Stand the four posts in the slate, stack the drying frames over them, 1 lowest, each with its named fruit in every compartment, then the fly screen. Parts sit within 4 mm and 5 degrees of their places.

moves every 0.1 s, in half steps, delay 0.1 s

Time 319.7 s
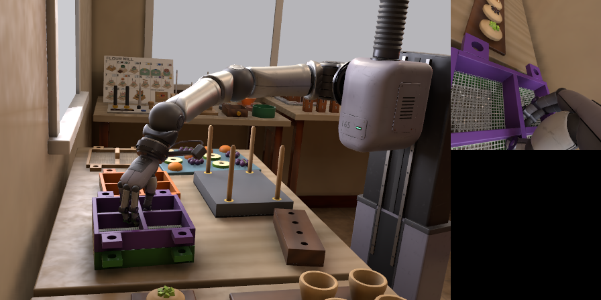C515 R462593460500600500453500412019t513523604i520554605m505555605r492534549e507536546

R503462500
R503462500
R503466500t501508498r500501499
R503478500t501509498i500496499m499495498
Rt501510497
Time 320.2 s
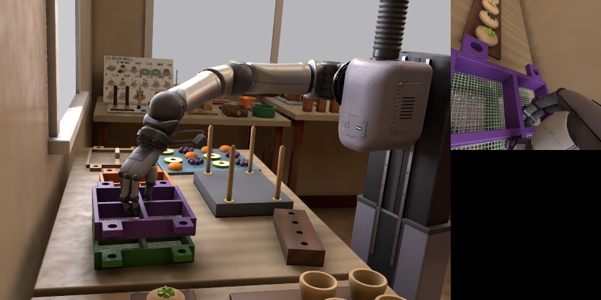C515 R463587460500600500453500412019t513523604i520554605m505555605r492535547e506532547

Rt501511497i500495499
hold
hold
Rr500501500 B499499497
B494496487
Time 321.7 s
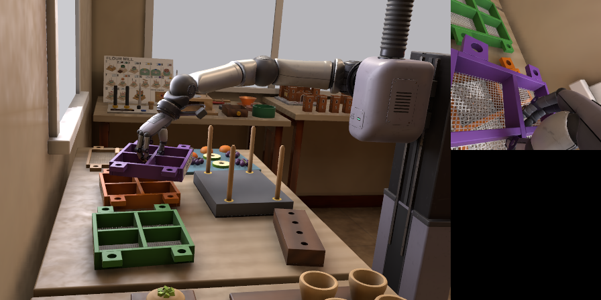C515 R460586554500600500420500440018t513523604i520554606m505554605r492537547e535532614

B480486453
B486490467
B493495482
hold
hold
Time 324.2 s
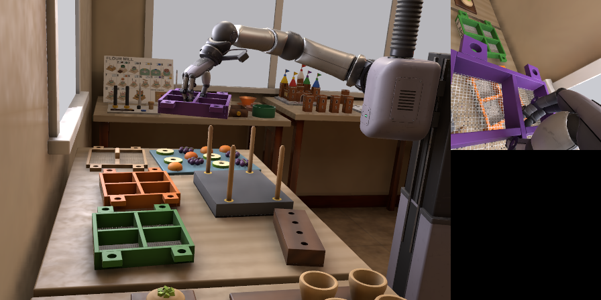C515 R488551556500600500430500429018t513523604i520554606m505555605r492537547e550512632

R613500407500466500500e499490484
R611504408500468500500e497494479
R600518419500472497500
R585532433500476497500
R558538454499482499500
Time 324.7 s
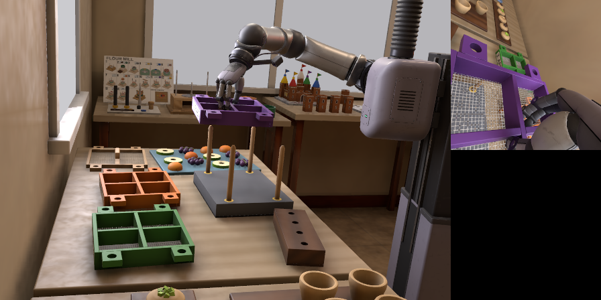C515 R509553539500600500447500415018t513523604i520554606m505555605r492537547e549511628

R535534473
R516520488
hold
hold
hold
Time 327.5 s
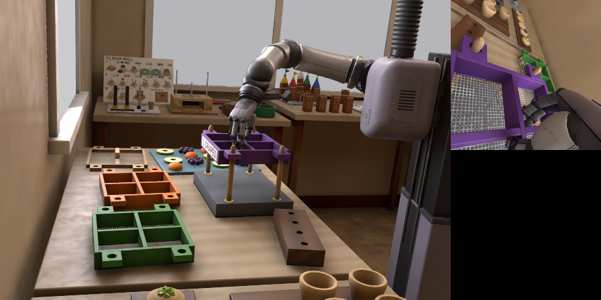C515 R513577535501600497451498413018t513523604i520554606m505555605r492537547e547521627

R504578499e493544493
R501572499e495536491
R503560500e496532493
R501544499499500501500e497522494
R503528500
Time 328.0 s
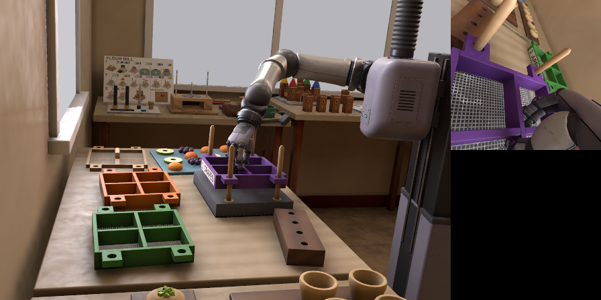C515 R513591535501600497451498413018t513523604i519554605m505554605r492537547e546528626

hold
R503504500
Rt500510497
hold
hold
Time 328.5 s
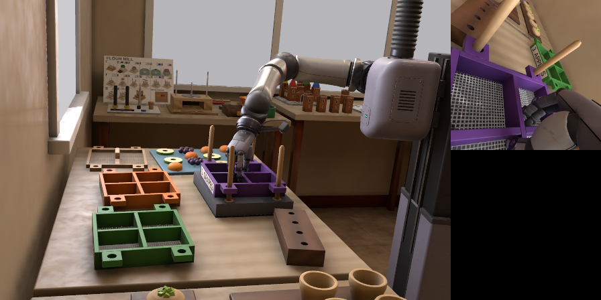C515 R513593535501600497451498413018t513523604i519554605m505554605r492537547e546529625

Rt500505499i500497499m500497499
R501498499t500500501i501500500m500499500
Rt500498500i500502500m500502500
R501496499t500498500i500503500m500503500
R501492499t500497500i499504500m500504500
R501482499t500493500i500508500m500508500r500499502
R500470500r500499504
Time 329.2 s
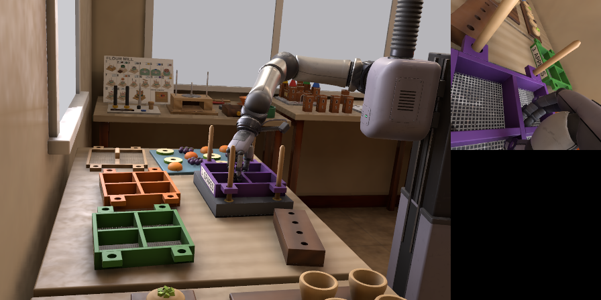C515 R513593535501600497451498413026t513520605i519558605m505558605r492537547e546529626

R500458500r500499504
R501458499r500499505
R503464500r500499504
R501476499r500499504
Rr500499502
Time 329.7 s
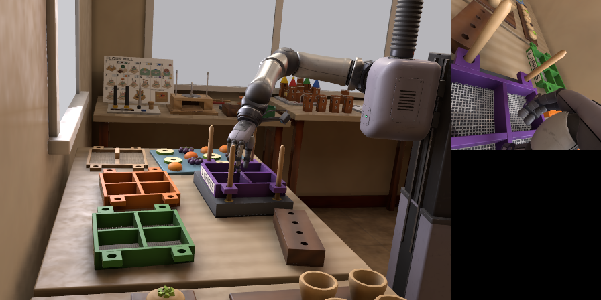C515 R513585535501600497451498413037t513514605i519563605m505564605r492534554e546525626

hold
R501498499
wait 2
Ri500502501
Rt499495501i499508502m500493497
Rt500486501i497517501m499479483
Rt500479499i496521498m500474466
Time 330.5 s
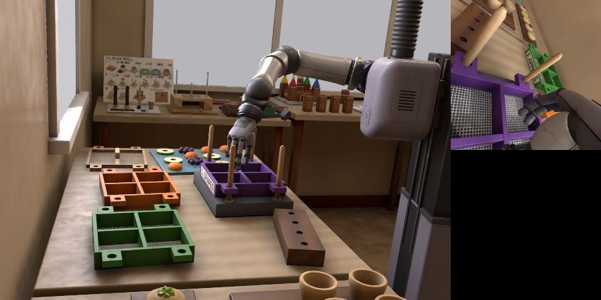C515 R513585535501600497451498413042t512509606i518572607m505555600r492534555e546524626

Rt500481498i495517497m500482467
Ri496509497m501493476
Rm500499490
Rm500499494
hold
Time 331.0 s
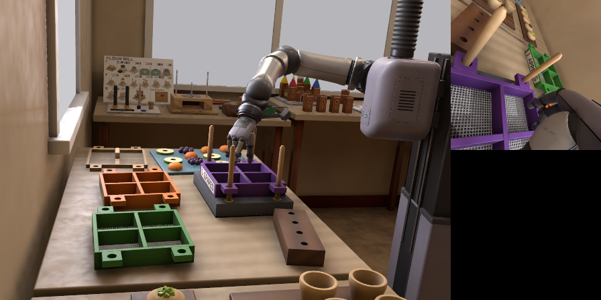C515 R513585535501600497451498413060t512490603i513588604m505537564r492534555e546524626

hold
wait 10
R498490504
R495480513t500508501i499492502
R486460532500502500500t500516501i499489502e506490527
R478444553e512484546
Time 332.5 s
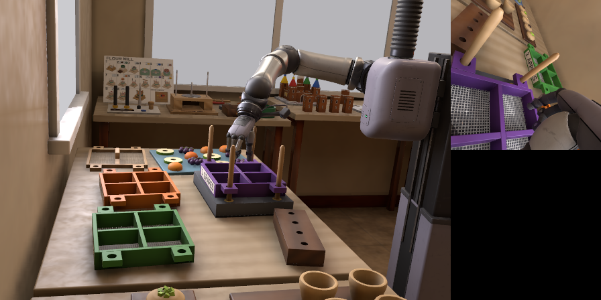C515 R512582537501600497450498413050t512497605i512582605m505536562r492534555e547523628

R467432577t500504500i500494500e519480562
R461424593503502500500t500503500i500496500e524482570
R455420601i500496500
R455420604t500505500
R453430606501502501500t501508500i501494501m500500498r500500499
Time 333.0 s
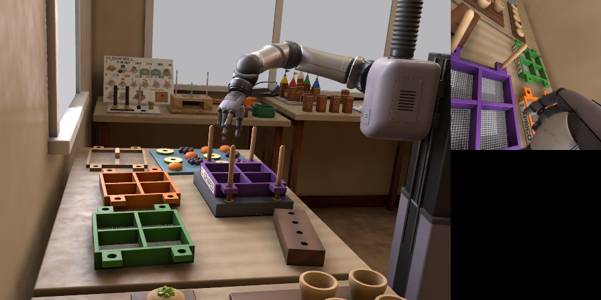C515 R503566557501600498449498414036t513507605i512574605m505536562r492534555e551520641

R452446607t501500500i500499500m501500500r500500501
R452476610t500503500i501494500m500500499r500500499e525510551
R450508611501502499500t499496500i500501500m500500501r500500501e522526548
R450538611e520536542
R450554611503502500500t500497500i500503500e520540539
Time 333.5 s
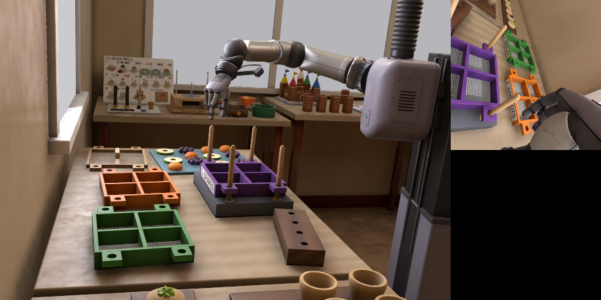C515 R493564580501600498448499415035t512507605i513572606m505536562r492534556e556522652

R450564611503502500500e516544532
R450564611e512544525
R450566611501504501500e509540519
R450566611e507542513
R450566611
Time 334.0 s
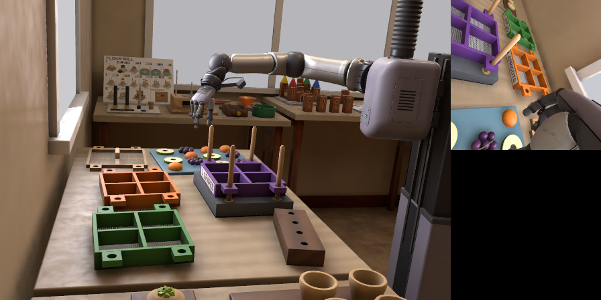C515 R483577601500600499447499415036t513506605i513573606m505536562r492534556e559530657

R452564610503502500500
R455562607503502500500
R456558597
R466546578
R476534557501502501500
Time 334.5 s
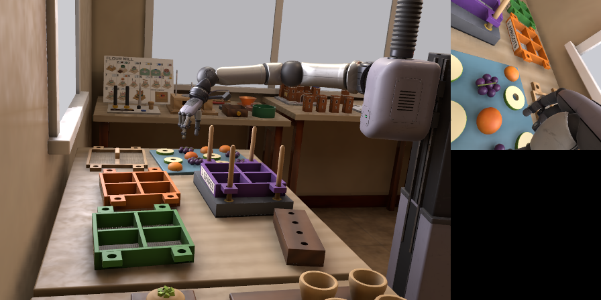C515 R473590624500600499446500416036t513506605i513573606m505536562r492534556e557538653

R486518532
hold
R500500503
hold
hold
hold
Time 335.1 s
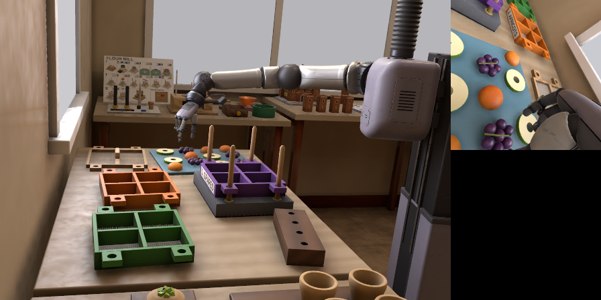C515 R472592627500600500445500416036t513506605i513573606m505536562r492534556e556539652

R501504499
R501512499
R500526497
R502536496
R502542496
R503542497t500504500i500498500
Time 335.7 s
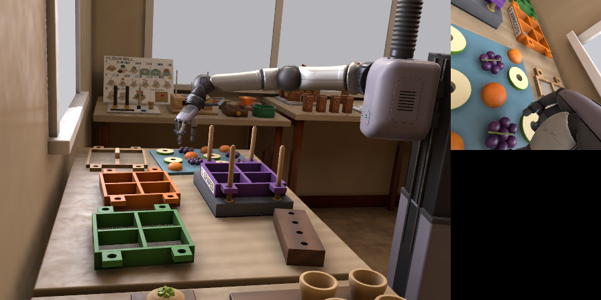C515 R472596627500600500445500416036t513506605i513573606m505536562r492534556e555542650

R501532499i500497500
R501522499t500504500
Rt500504500i500497500
Ri500497500
Rt500504500i500496500
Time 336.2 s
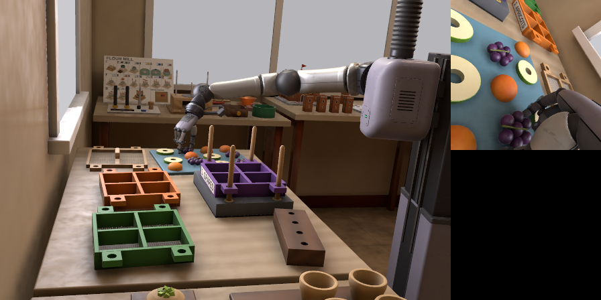C515 R472602627500600500445500416030t513511605i513569606m505536562r492534556e555544649

Rt500501500i500499500
Rt500504499i500496499m500500498r500500498
Rm500500497
Rt500505499i500495499r500500497
Rt500506500i500495500m500500497
R503494497r500500498
R503488497i501495500m500500498r500500498
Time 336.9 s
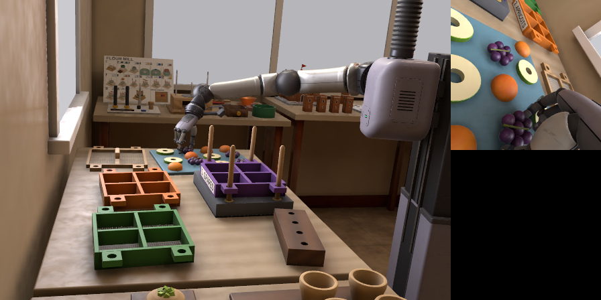C515 R472602627500600500445500416027t513512604i512568605m505536559r492534553e555544649

R502474490501502501500i501494500m500501498
R504458475501508501500e509484522
R506446451500516500500r500501499
R512440424500528500500
R518440402500536500500
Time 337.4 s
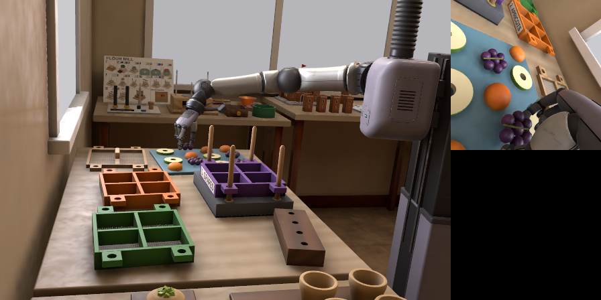C515 R472596622500600500441500419027t513513605i513567605m505537556r492534551e557540653

R527442388500544500500
R537446384500546500500e505434509
R544448386497548500500e501432499
R550448389497548500500e496434487
R555448392497548500500e494436479
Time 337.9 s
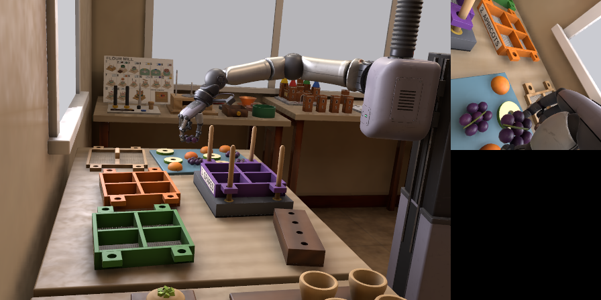C515 R478585600500600501419500441027t513513605i513567606m505537556r492535550e557527654

R559448396499548499500e490438468
R562448399500548500500e486444458
R563448401500550500500e482448448
R563448401500550500500e481450438
R566450401500550500500e480452428
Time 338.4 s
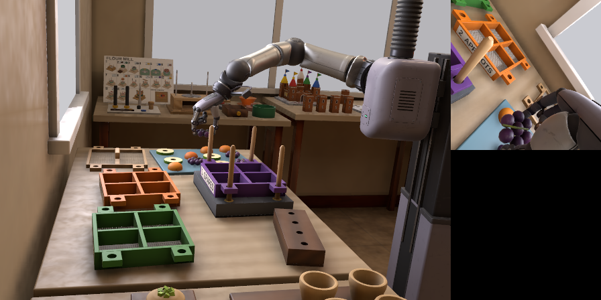C515 R490575580500600501404500471027t513513605i513567606m505537556r492535550e555515646

R569454404500548500500e482454421
R573470408500548500500e482464419
R577496415500546500500
R581528423500544500500
R582558430500542500500
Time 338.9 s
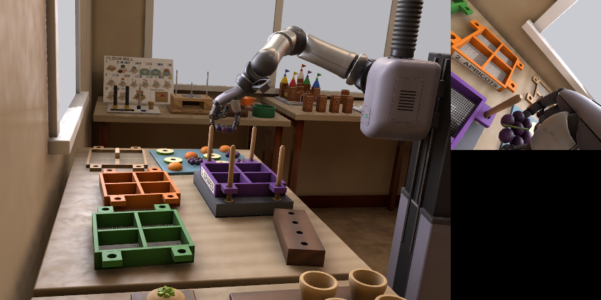C515 R504569561500600501400500504027t513513605i513567606m505537556r492535550e551508629

R582574438500540500500e481522411
R576578449500534500500e483532420
R562566461500526500500e487534439
R542548475500518500500
R523530487
